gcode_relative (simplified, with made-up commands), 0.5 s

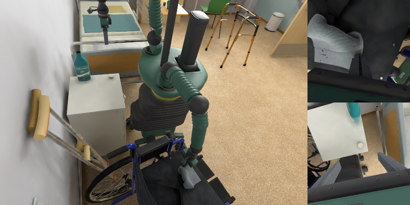R 406 -191 1083, 0 0 -100, 0 -100 0, 110. L -24 566 542, 1 -4 -100, 27 -96 4, 4. Base. Camera 420 992 1708, -23 -64 -73, -97 24 10

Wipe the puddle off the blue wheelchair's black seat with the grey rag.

T2 G91 G1 X-3.9 Y13.7 Z60.1 A-0.7 B-0.2 C0.0 S0.0
